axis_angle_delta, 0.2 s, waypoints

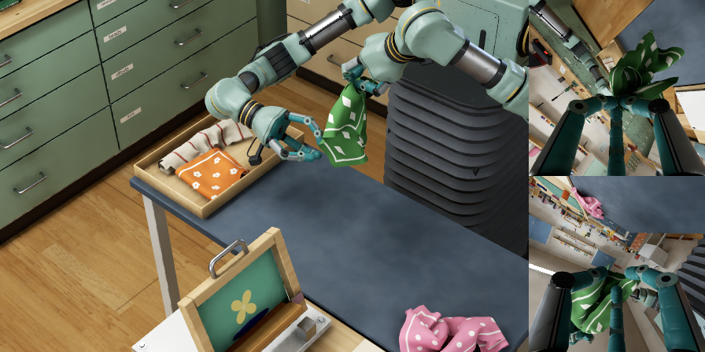R 541 -74 166, -14 97 -21, -99 -14 0, 28, tips 0 -23 145, 19 11 145, -18 10 145. L 507 2 370, -6 -66 -74, 6 74 -67, 0, tips 0 11 145, 6 -4 142, -5 -4 142. Base. Camera 1591 826 1324, -53 -53 -66, -68 73 -5

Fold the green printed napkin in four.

right position: 0.1 4.0 0.0; rotation: 0.46 -0.49 -0.74 0.1; gripper: 3.6; thumb: 0.0 -0.3 0.2; index: 0.4 0.2 0.2; middle: -0.4 0.3 0.1
left position: 0.0 0.0 0.0; thumb: 0.0 -1.2 -0.6; index: -1.2 0.7 -0.8; middle: 1.1 0.7 -0.8
base: 0.0 0.0 0.0
